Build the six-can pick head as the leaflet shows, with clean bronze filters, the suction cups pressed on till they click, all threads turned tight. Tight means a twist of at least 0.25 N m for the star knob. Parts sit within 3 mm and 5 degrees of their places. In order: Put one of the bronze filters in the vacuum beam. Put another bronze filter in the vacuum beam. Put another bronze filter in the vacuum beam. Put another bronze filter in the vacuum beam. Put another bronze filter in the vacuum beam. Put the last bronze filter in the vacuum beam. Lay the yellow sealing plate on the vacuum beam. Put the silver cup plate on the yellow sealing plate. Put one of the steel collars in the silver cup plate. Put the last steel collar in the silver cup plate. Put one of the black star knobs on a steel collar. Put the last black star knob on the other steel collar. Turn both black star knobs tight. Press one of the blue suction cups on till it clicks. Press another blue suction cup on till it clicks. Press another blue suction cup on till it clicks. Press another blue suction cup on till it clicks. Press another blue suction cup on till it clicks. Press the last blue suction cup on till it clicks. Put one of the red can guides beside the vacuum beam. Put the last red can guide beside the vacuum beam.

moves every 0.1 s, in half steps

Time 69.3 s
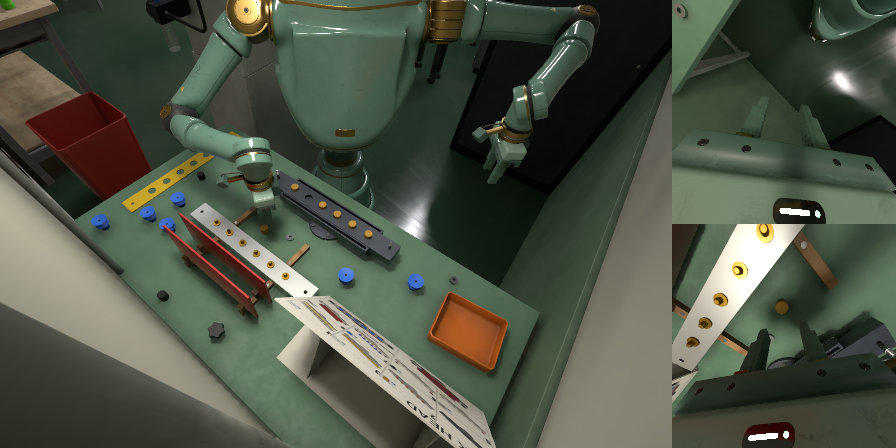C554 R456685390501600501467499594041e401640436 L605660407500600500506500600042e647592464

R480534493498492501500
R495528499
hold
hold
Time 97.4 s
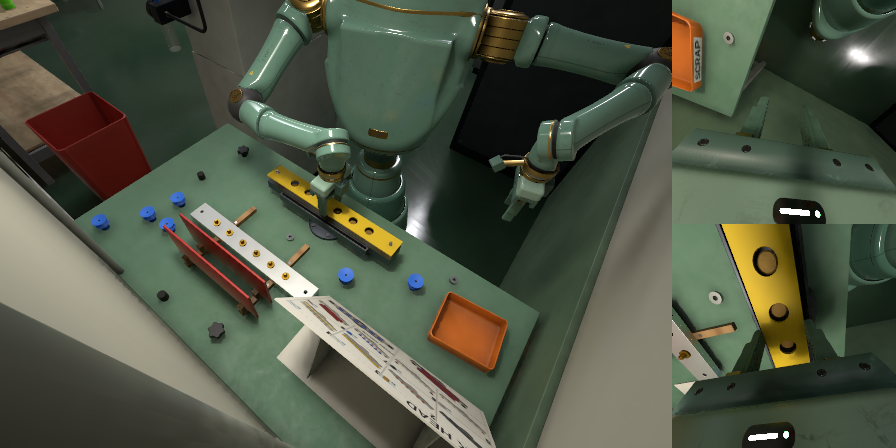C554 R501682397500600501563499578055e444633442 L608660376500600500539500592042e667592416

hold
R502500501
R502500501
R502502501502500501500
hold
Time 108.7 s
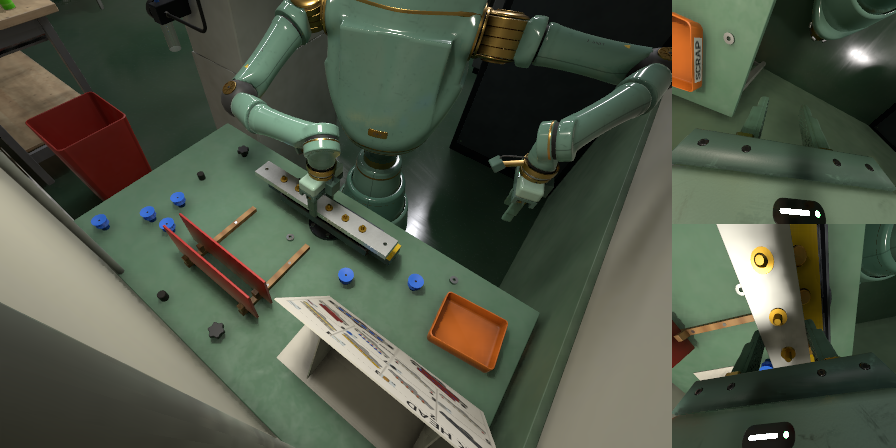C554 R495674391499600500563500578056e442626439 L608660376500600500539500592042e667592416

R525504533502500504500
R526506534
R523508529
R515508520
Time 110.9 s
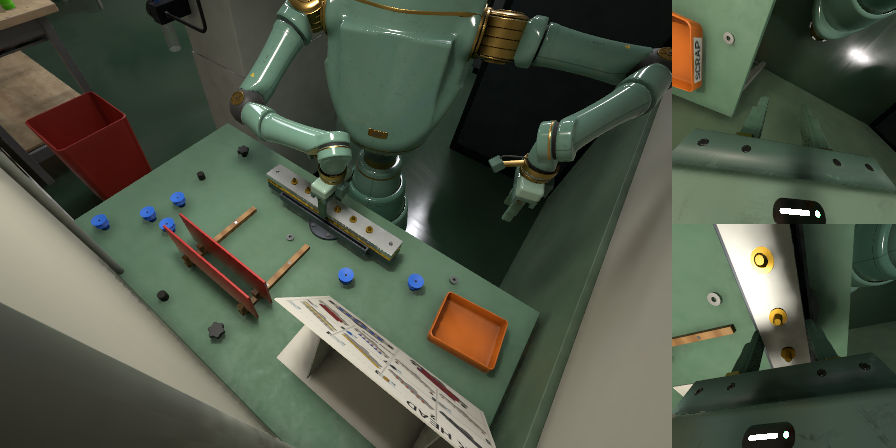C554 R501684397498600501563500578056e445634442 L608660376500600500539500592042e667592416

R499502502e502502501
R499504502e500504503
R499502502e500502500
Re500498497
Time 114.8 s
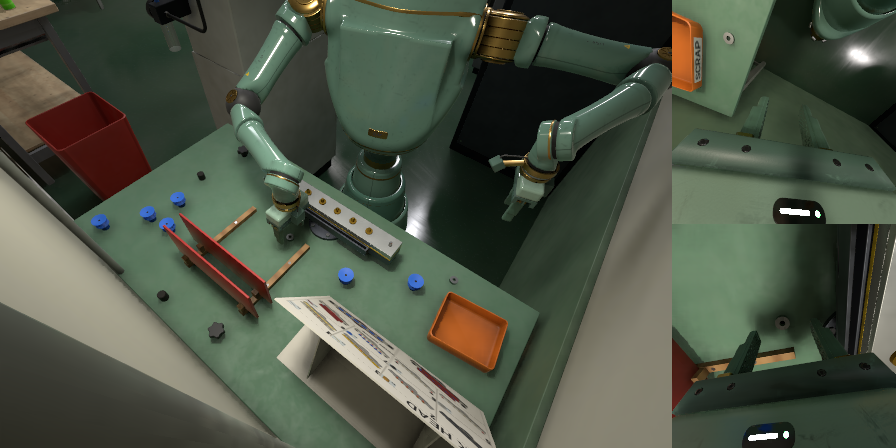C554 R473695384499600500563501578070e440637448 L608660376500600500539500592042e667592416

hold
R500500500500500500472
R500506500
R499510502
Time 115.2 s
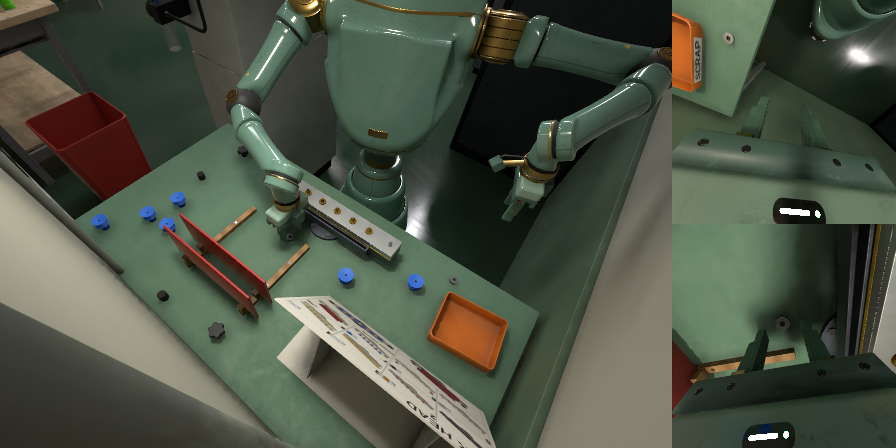C554 R473696384499600500563500578042e441638448 L608660376500600500539500592042e667592416

R499510502
R499510502
R500510500
R500510500
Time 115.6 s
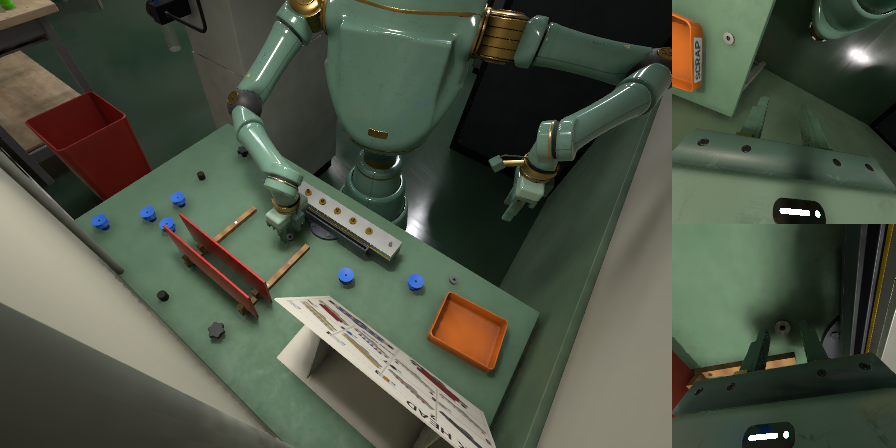C554 R473698384499600500563500578042e441639449 L608660376500600500539500592042e667592416

R500510500
R499512502
R499512502
R497510500
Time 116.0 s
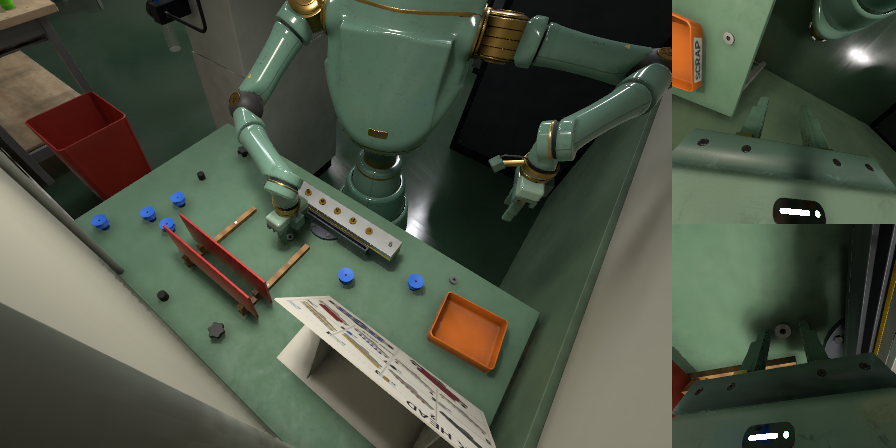C554 R473701384500600500563500578042e442640449 L608660376500600500539500592042e667592416

R497506500
R500502500
hold
hold
R499498502500500500460
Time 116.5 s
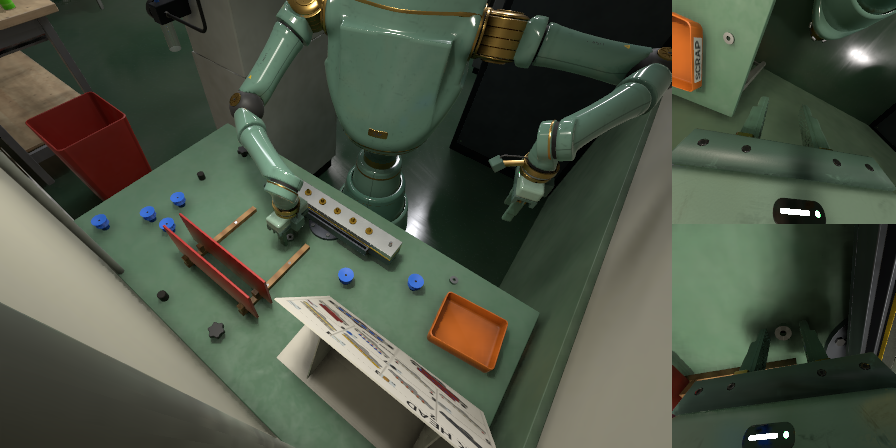C554 R473702384500600500563500578042e442640449 L608660376500600500539500592042e667592416

R499498502500500500460
R500500500500500500460
R500500500500500500490
R500496500500500500490
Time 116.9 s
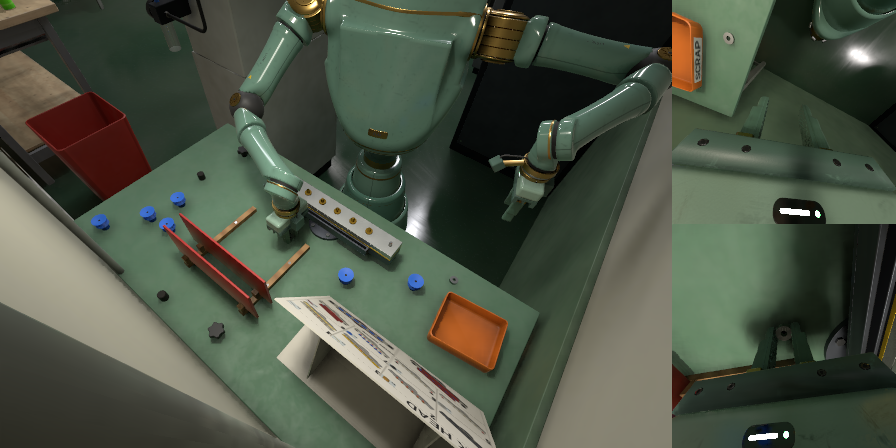C554 R472701384500600500563500578021e442640449 L608660376500600500539500592042e667592416

R500482503500500500490
R499460504
R497434513
R494418526501500498500
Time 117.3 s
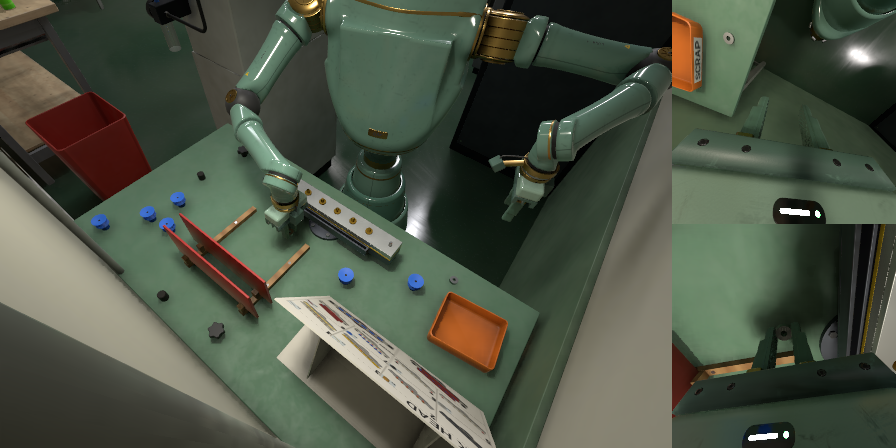C554 R472694385499600499563501578021e439637449 L608660376500600500539500592042e667592416

R489414548
R484424570
R480440590
R479458602e441474568
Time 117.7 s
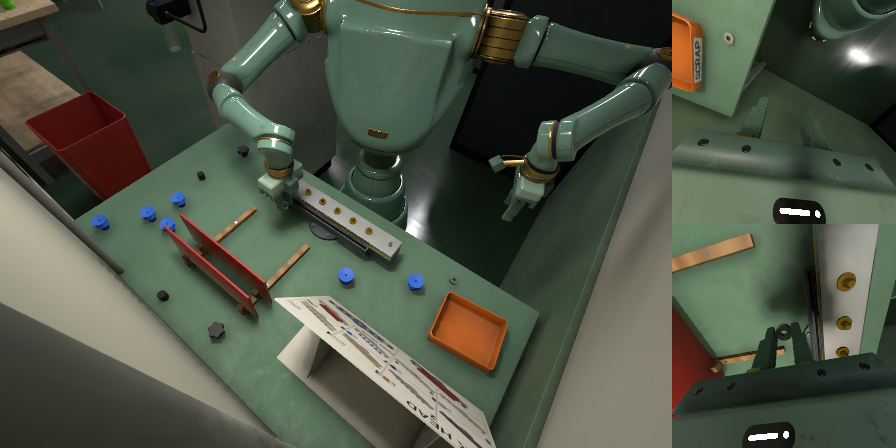C554 R469678398500600499563501578021e427629457 L608660376500600500539500592042e667592416

R477468607
R478476606
R480484597
R484492583
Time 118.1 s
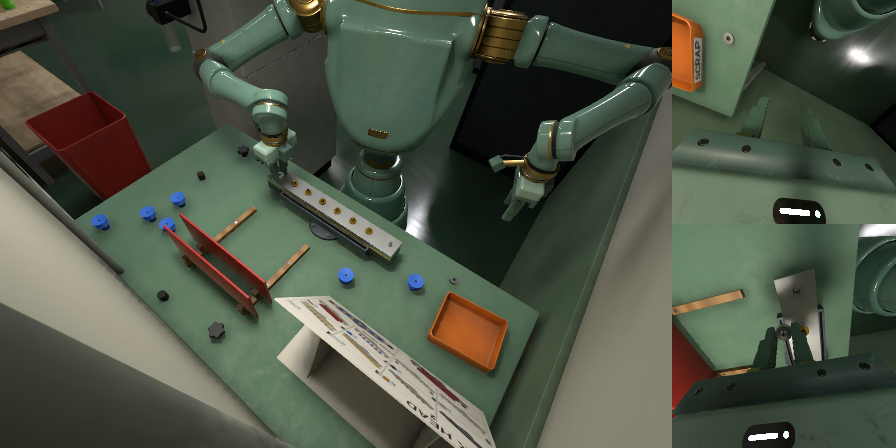C554 R464673419500600499563501578021e417624473 L608660376500600500539500592042e667592416

R488504555
R494514529
R497512510
hold
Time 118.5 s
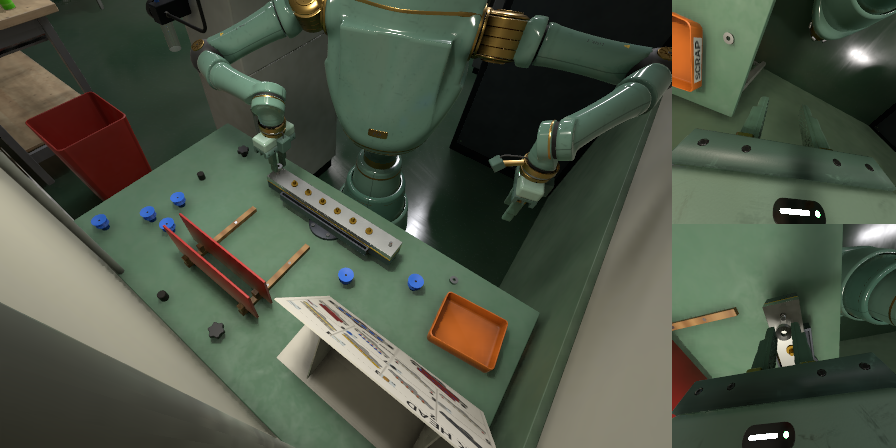C554 R463674427500600500562500578021e414622480 L608660376500600500539500592042e667592416

hold
hold
R500502503
R499504504
R496508505
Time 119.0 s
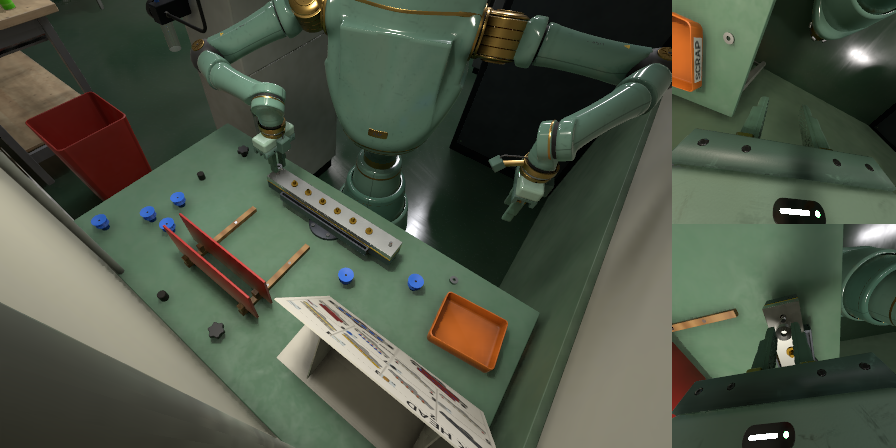C554 R463675427500600500563500578021e414623481 L608660376500600500539500592042e667592416

R496508505
R496508505
R496508505
R498508506
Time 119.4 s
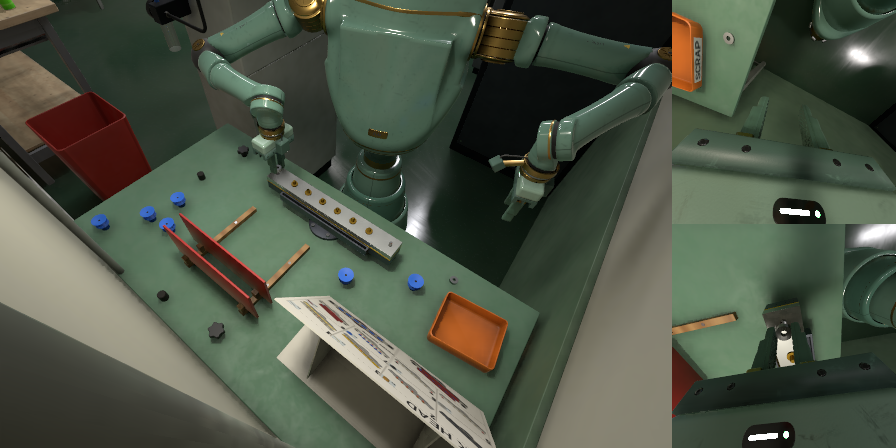C554 R462677428500600500563500578021e414623482 L608660376500600500539500592042e667592416

R498508506
R497508503
R499510502
R499510502
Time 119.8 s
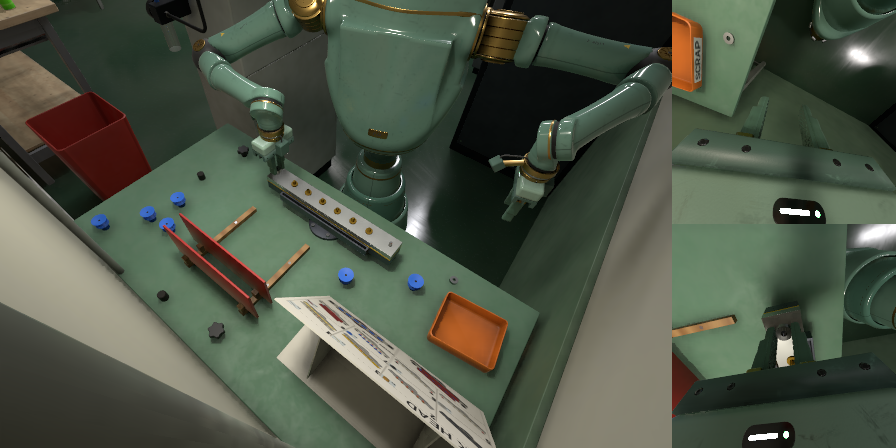C554 R461679428500600500563500578021e414624483 L608660376500600500539500592042e667592416

R502510501
R500510500
R500510500
R500510500
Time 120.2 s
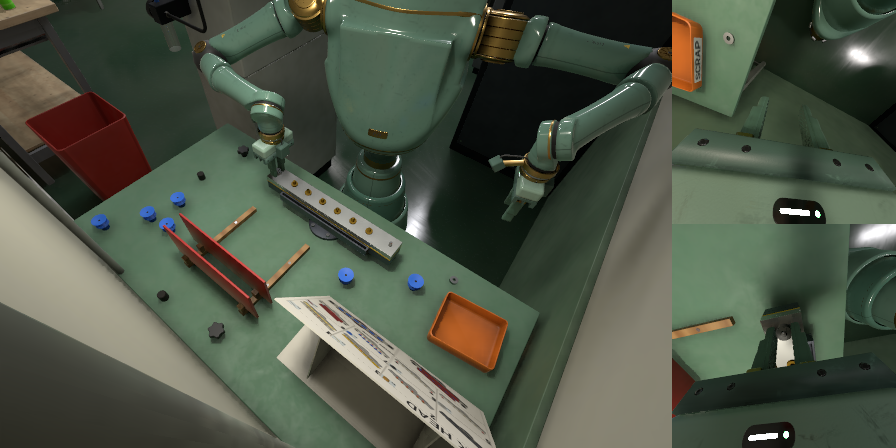C554 R461681428500600500563500578021e415625484 L608660376500600500539500592042e667592416

R500510500
R502508501
R500500500
hold
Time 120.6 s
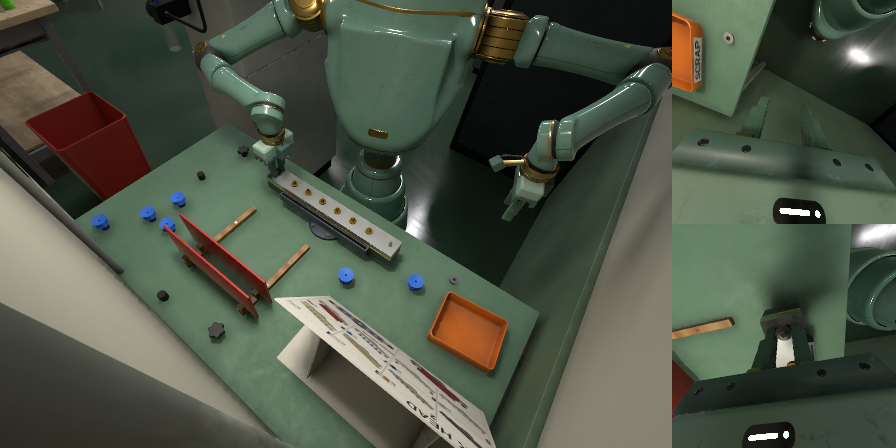C554 R461682428500600500563500578021e415625484 L608660376500600500539500592042e667592416

hold
R500500503
hold
hold
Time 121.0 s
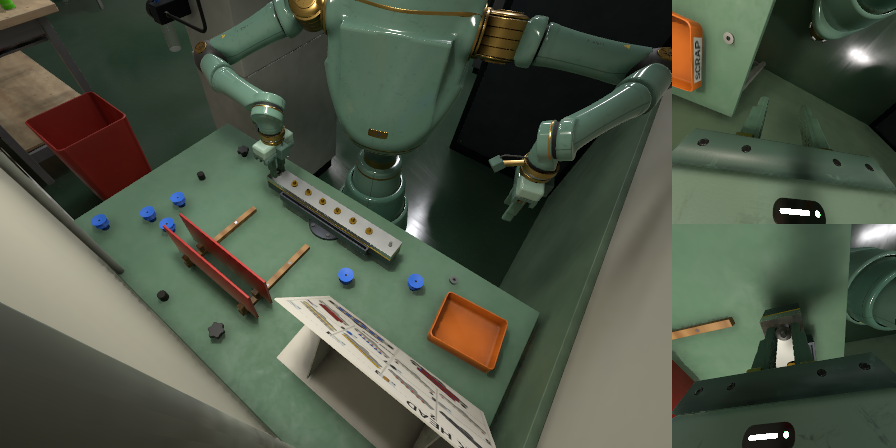C554 R461682428500600500563500578021e415625484 L608660376500600500539500592042e667592416

R500500500500500500521
hold
hold
hold
R502496501
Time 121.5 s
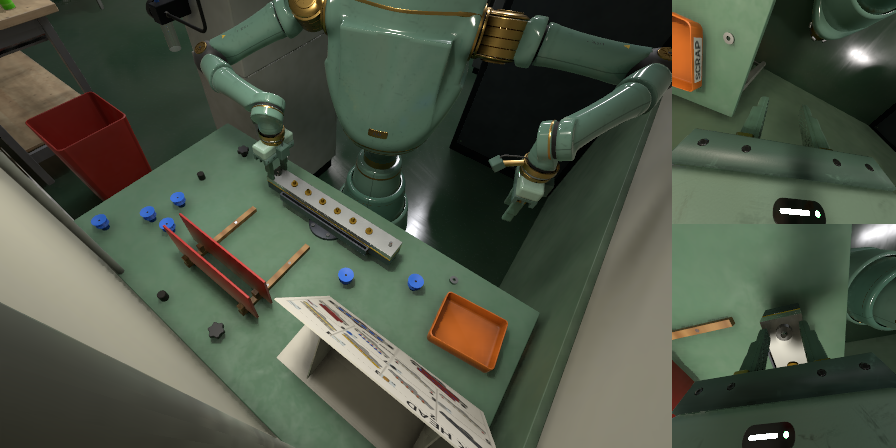C554 R461682428500600500563500578042e415625484 L608660376500600500539500592042e667592416

R502484501
R500472500
R507464488
R519466474
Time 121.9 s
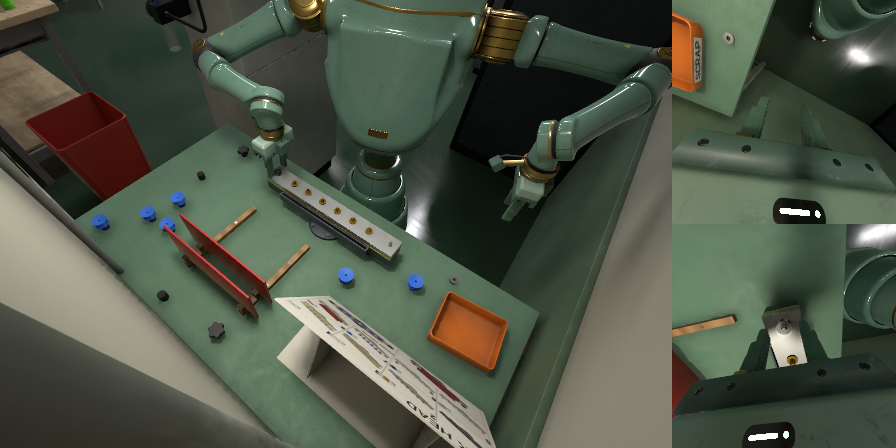C554 R462677428500600500563500578042e414623482 L608660376500600500539500592042e667592416

R532466454
R541468441
R540474445498500499500
R530482460
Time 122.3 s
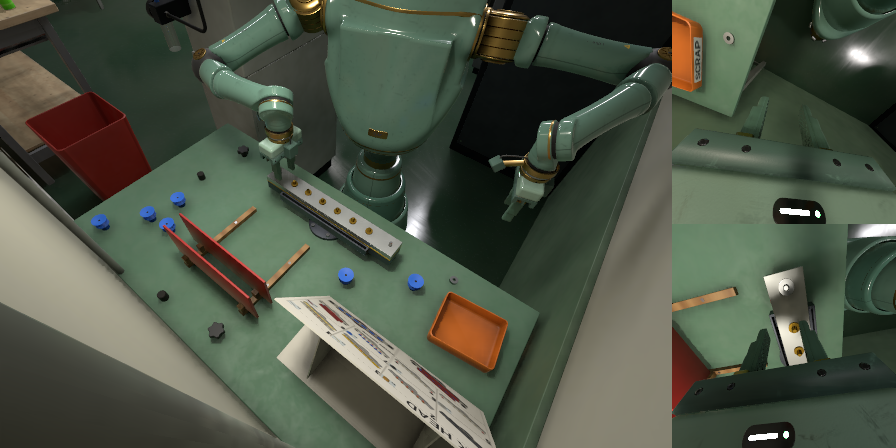C554 R469671417500600500562500578042e418623468 L608660376500600500539500592042e667592416

R515490481
R505494494500500500500
hold
R500500500
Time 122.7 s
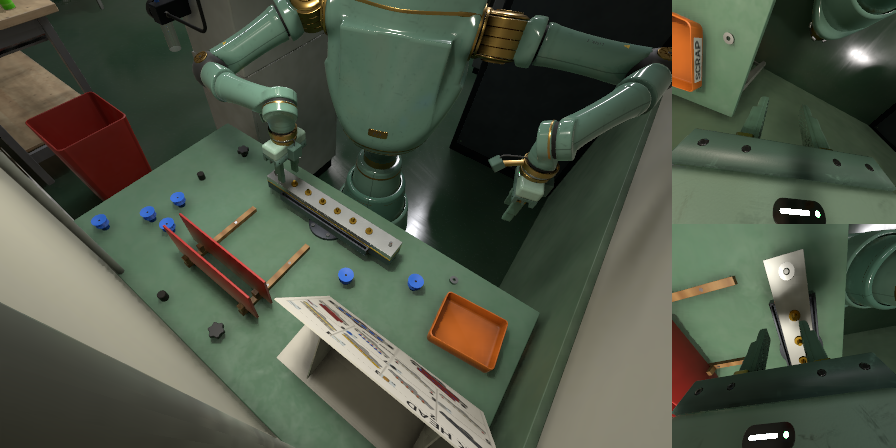C554 R471669414500600500563500578042e420623465 L608660376500600500539500592042e667592416

hold
hold
B500500502
B502500510
B505499522
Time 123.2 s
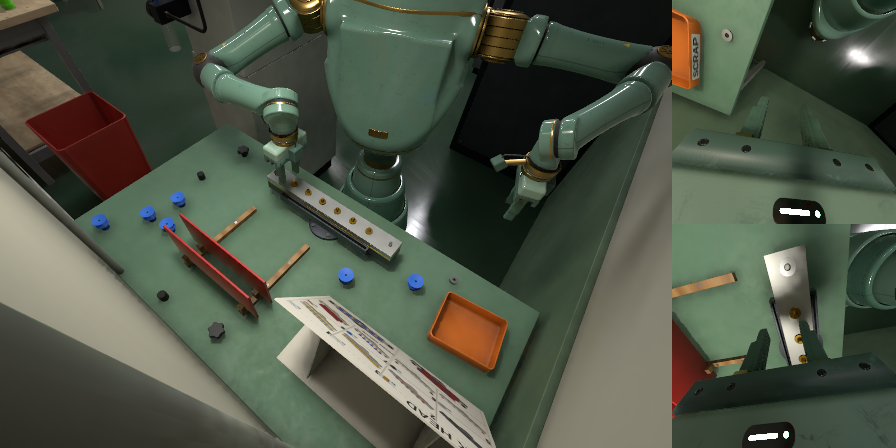C554 R473669413500600500561500579042e420623463 L610659377500600500538500593042e668592417

B507498534
B509498546
B512498557
B514498565
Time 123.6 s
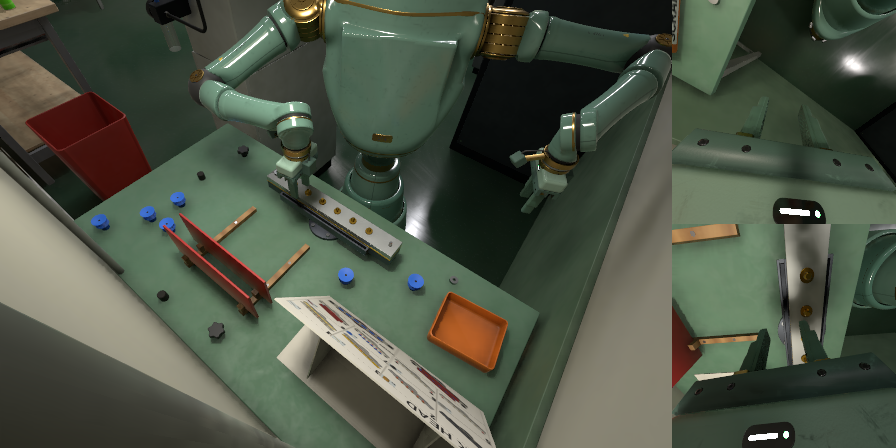C554 R482669399500600500549500587042e422623444 L623660383500600500524500597042e674592430

B515498571
B516497577
B516497579
B516497580
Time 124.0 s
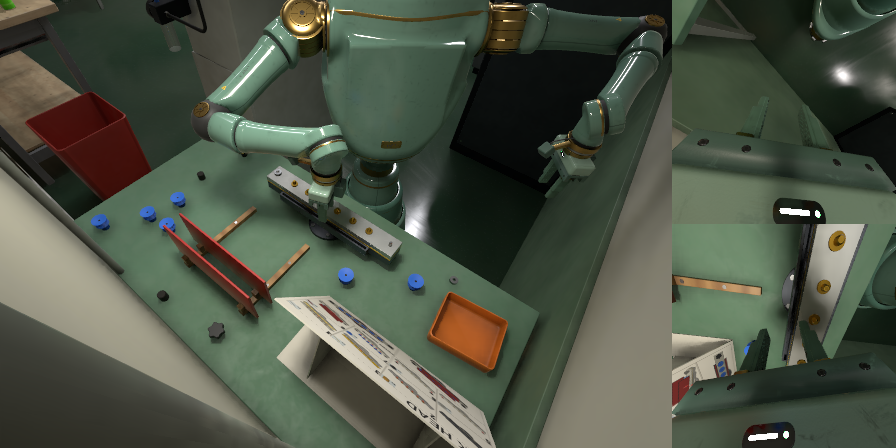C554 R500670380500600500528500596042e431623412 L641660397500600500502500600042e681592453

B516498578
B516498574
B514498569
B513497562
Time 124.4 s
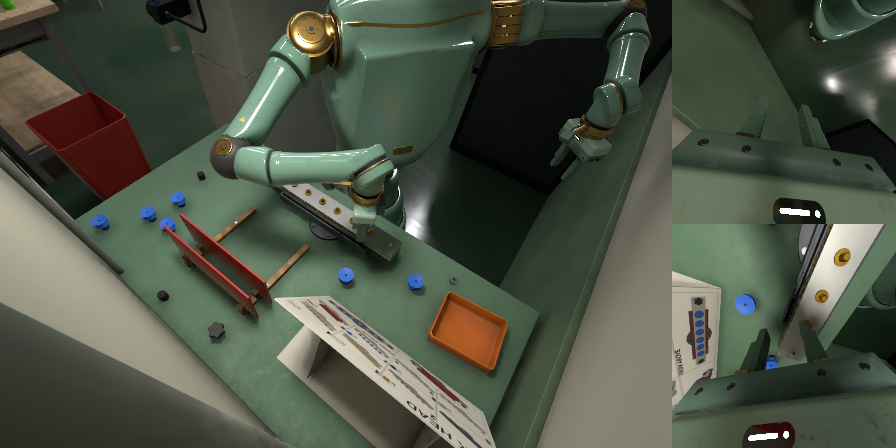C554 R521670367500600500508500600042e448623383 L655660413500600500481500598042e682592477

B511498552
B509498542
B506499529
B503499517
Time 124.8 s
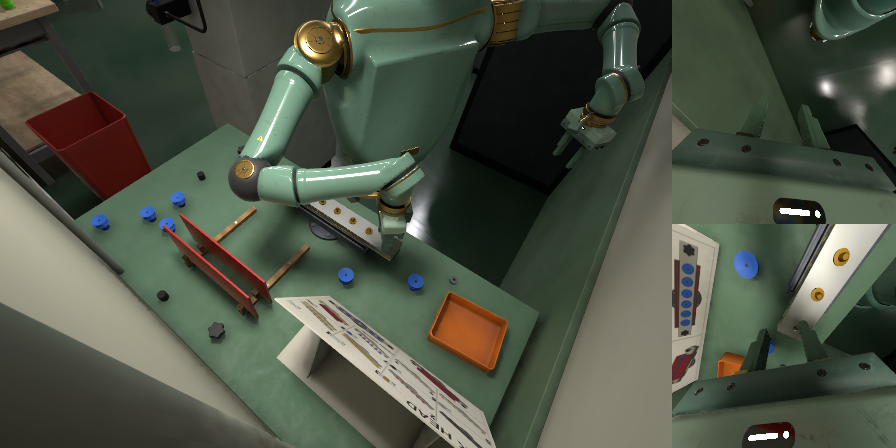C554 R533670362500600500497500600042e460623367 L661660422500600500470500595042e680592490

hold
hold
hold
hold
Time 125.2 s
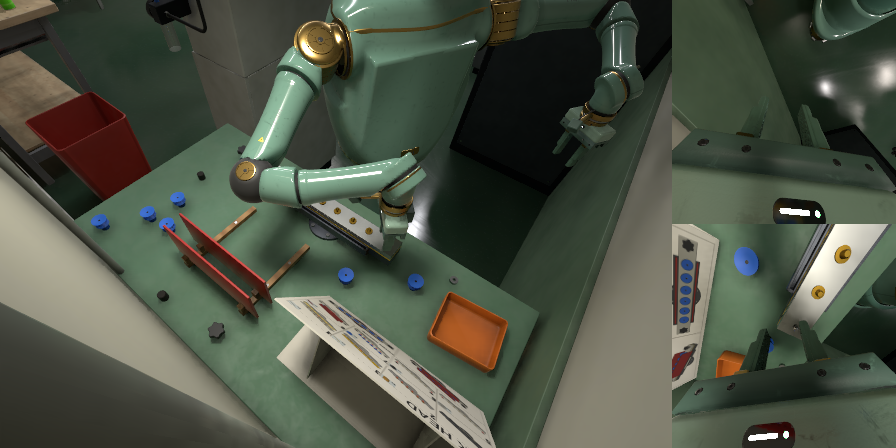C554 R533670362500600500496500600042e461623366 L661660423500600500470500595042e680592492

hold
hold
R516506497500496500500
R537514492500492500500
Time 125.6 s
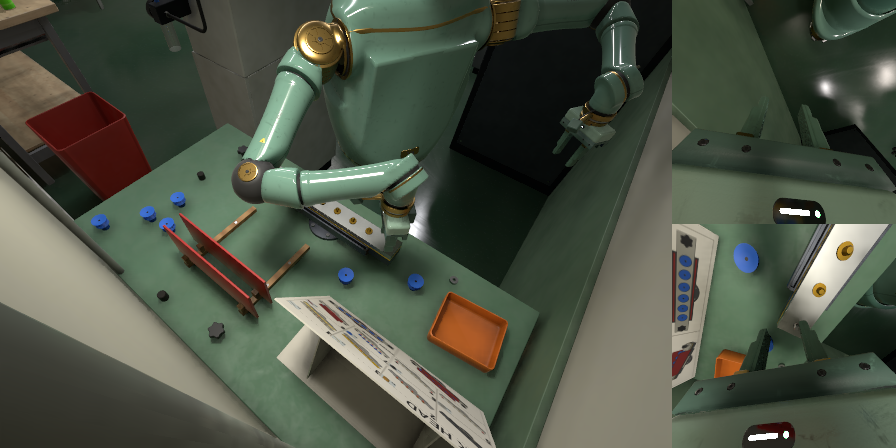C554 R535670362500600500494500600042e462623366 L661660423500600500470500595042e680592492

R562524485500488500500
R579530478500486500500
R591536476500484500500
R597538475498482500500
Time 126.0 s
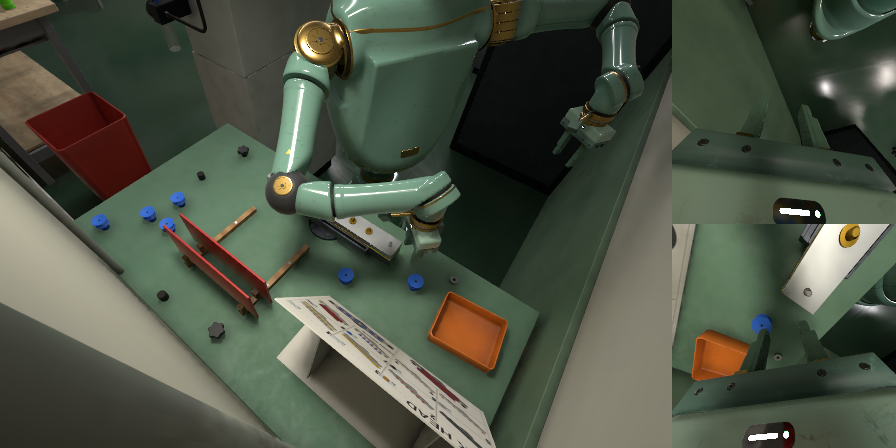C554 R552677357500600501484499599042e478629364 L661660423500600500470500595042e680592492

R599540475498480498500
R597540475498480498500e600532517
R595540475498482498500e601528523
R592540478498484498500
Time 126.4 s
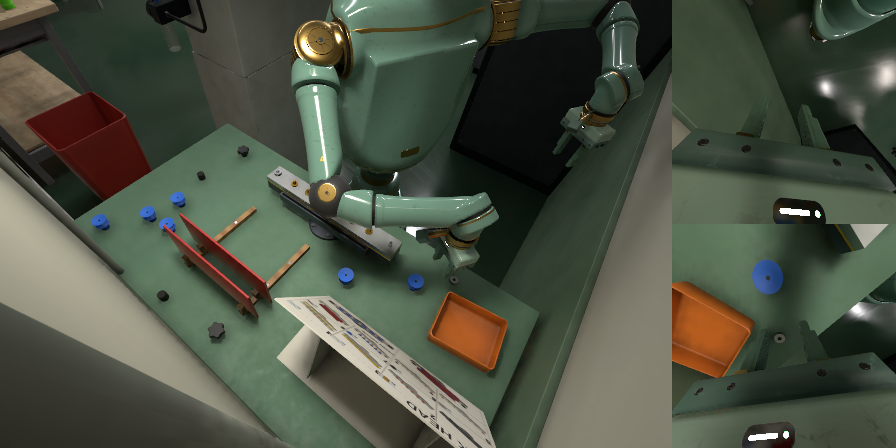C554 R572686352499600501471499596042e499634366 L661660423500600500470500595042e680591492

R578536480498486498500
R556532486498488498500
R531528491
R511526496
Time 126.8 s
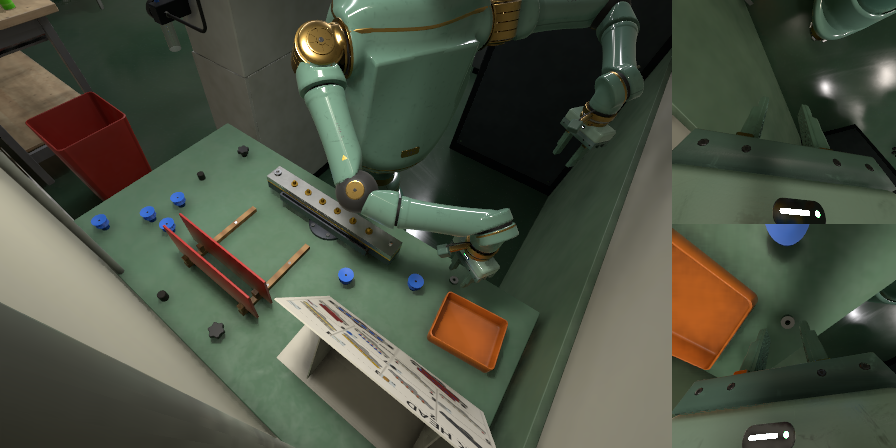C554 R583693349499600501464499593042e513636370 L661660423500600500470500595042e680592492

R502516500
hold
hold
hold
R498502500
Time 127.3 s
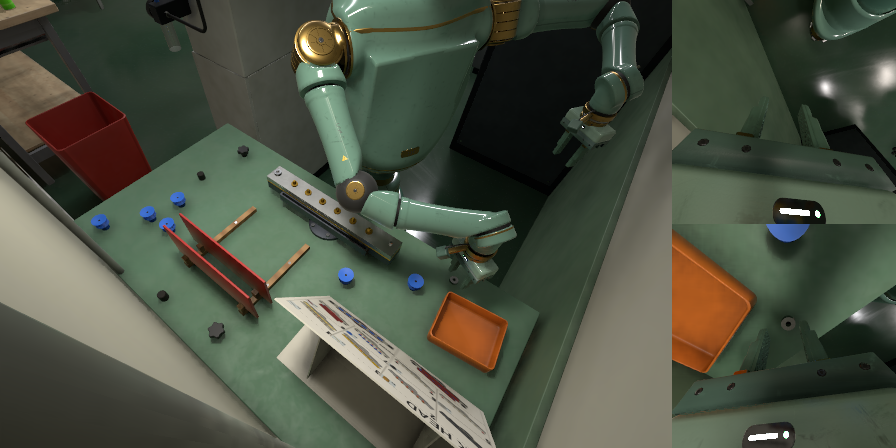C554 R583694349500600500464500593042e514637371 L661660423500600500470500595042e680592492

R498506502
R498510502
R501510504
R501510504
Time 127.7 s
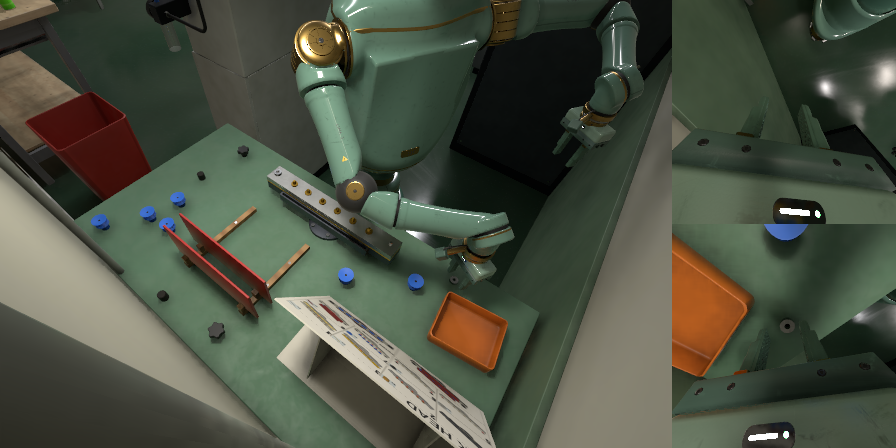C554 R583697350500600500464500593042e514637372 L661660423500600500470500595042e680592492

R499510504
R499510504
R498510502
R498512502
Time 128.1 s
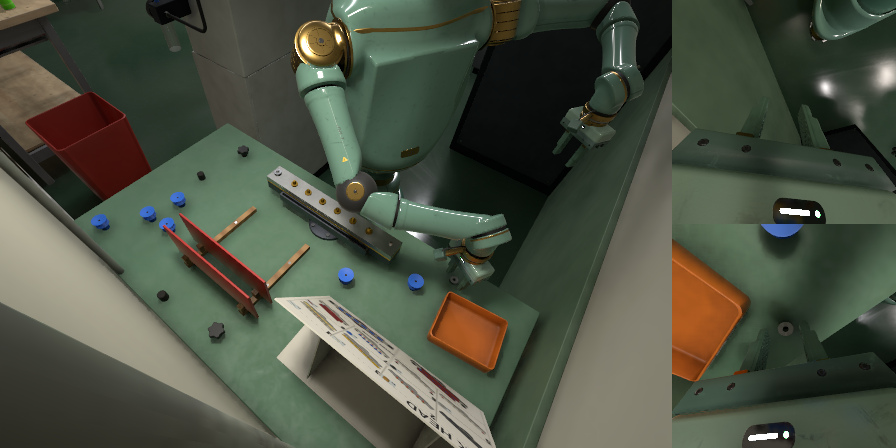C554 R583699351500600500465500594042e514638372 L661660423500600500470500595042e680592492

R498512502
R498512502
R500510502
hold
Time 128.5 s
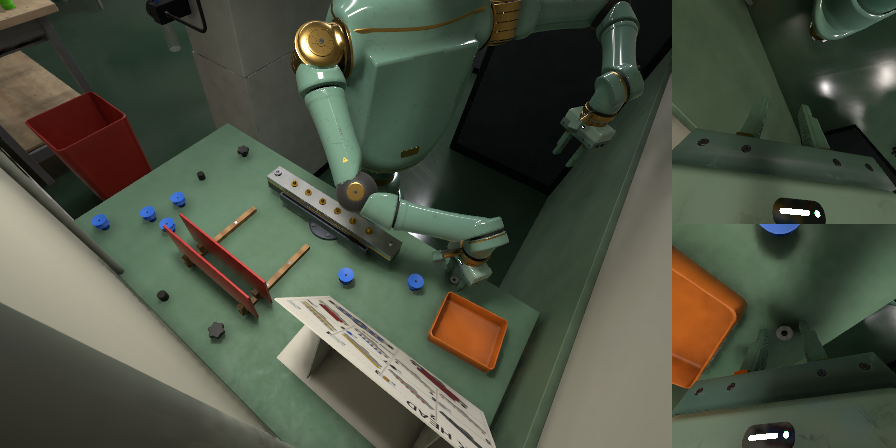C554 R583701351500600500464500593042e514639373 L661660423500600500470500595042e680592492

R500500500498498500500
hold
R498500500500500500500
hold
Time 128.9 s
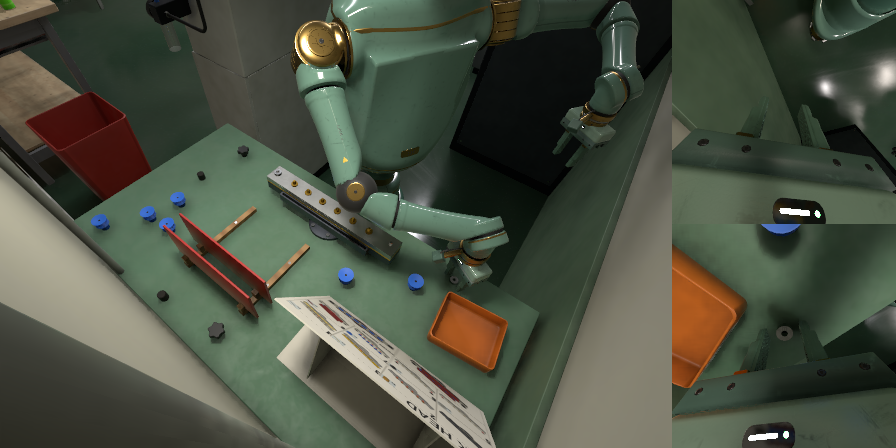C554 R582702351500600500464500593042e514639373 L661660423500600500470500595042e680592492

hold
R500498500500500500460
R500498500500500500460
R500498500500500500466
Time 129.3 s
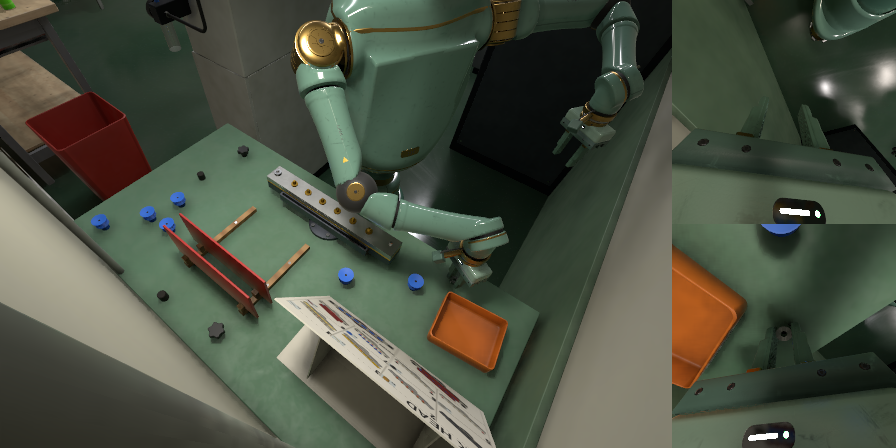C554 R582701351500600500464500593021e514639373 L661660423500600500470500595042e680592492

hold
R496492503
R492480503
R479468508
R458458515
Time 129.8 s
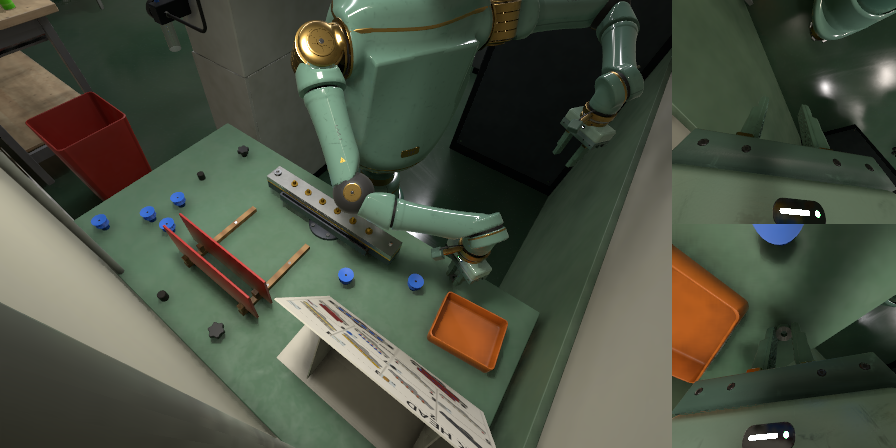C554 R581698352500600499464501593021e511639372 L661660423500600500470500595042e680592492

R437450523
R424446529
R416446533
R414446533
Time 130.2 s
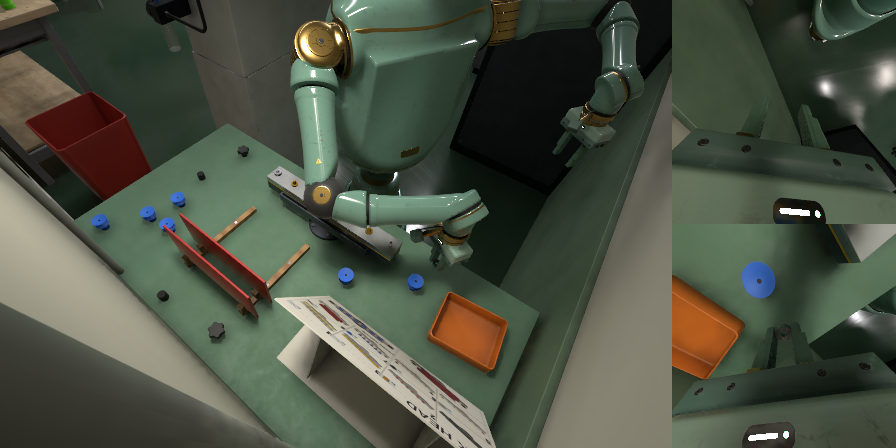C554 R566687357501600499464502593021e494637367 L661660423500600500470500595042e680592492

R416448531
R414448531
R420454530
R429462526
